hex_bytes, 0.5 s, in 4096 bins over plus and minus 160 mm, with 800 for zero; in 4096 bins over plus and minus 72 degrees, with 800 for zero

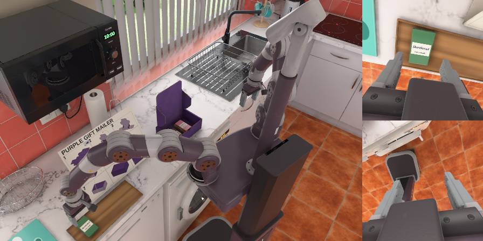R 375 955 1167, -3 100 6, 80 -2 60, 80. L -390 1129 598, 0 100 0, 59 0 81, 71. Base. Camera 2137, 2 69 73, 100 -2 0

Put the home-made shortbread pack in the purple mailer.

7FE7F97FD8008008002667BA7DEA578057FD8014E1800800800
